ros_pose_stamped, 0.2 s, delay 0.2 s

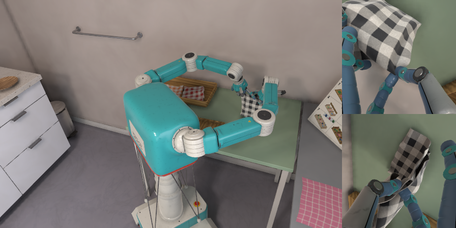R 639 -70 156, 27 38 -88, -94 -11 -34, 0, tips 0 -4 122, 76 0 122, 0 6 121, -75 0 122. L 568 24 184, 43 9 -90, -86 -25 -44, 0, tips 0 2 121, 75 0 122, 0 -10 121, -75 0 122. Base. Camera -340 -948 1095, 31 72 -62, 88 -46 -9
right_pose: {position: {x: 0.6393, y: -0.0703, z: 0.1560}, orientation: {x: -0.744, y: 0.623, z: 0.017, w: 0.241}}
right_gripper: {position: 0.0000}
right_thumb: {thumb_x: 0.0000, thumb_y: -0.0038, thumb_z: 0.1220}
right_index: {index_x: 0.0756, index_y: 0.0000, index_z: 0.1218}
right_middle: {middle_x: 0.0000, middle_y: 0.0063, middle_z: 0.1206}
right_ring: {ring_x: -0.0751, ring_y: 0.0000, ring_z: 0.1224}
left_pose: {position: {x: 0.5682, y: 0.0240, z: 0.1843}, orientation: {x: -0.777, y: 0.589, z: -0.148, w: 0.170}}
left_gripper: {position: 0.0000}
left_thumb: {thumb_x: 0.0000, thumb_y: 0.0017, thumb_z: 0.1214}
left_index: {index_x: 0.0754, index_y: 0.0000, index_z: 0.1220}
left_middle: {middle_x: 0.0000, middle_y: -0.0103, middle_z: 0.1212}
left_ring: {ring_x: -0.0752, ring_y: 0.0000, ring_z: 0.1218}
base: {forward: 0.0000, left: 0.0000, turn_left: 0.000}

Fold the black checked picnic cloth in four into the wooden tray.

right_pose: {position: {x: 0.6192, y: -0.0798, z: 0.1338}, orientation: {x: -0.747, y: 0.629, z: 0.030, w: 0.214}}
right_thumb: {thumb_x: 0.0000, thumb_y: 0.0122, thumb_z: 0.1106}
right_index: {index_x: 0.0750, index_y: 0.0000, index_z: 0.1214}
right_middle: {middle_x: 0.0000, middle_y: -0.0137, middle_z: 0.1066}
right_ring: {ring_x: -0.0752, ring_y: 0.0000, ring_z: 0.1223}
left_pose: {position: {x: 0.5466, y: 0.0142, z: 0.1623}, orientation: {x: -0.783, y: 0.590, z: -0.135, w: 0.144}}
left_thumb: {thumb_x: 0.0000, thumb_y: -0.0157, thumb_z: 0.1079}
left_index: {index_x: 0.0755, index_y: 0.0000, index_z: 0.1214}
left_middle: {middle_x: 0.0000, middle_y: 0.0169, middle_z: 0.1016}
left_ring: {ring_x: -0.0762, ring_y: 0.0000, ring_z: 0.1216}
base: {forward: -0.0002, left: 0.0000, turn_left: 0.000}
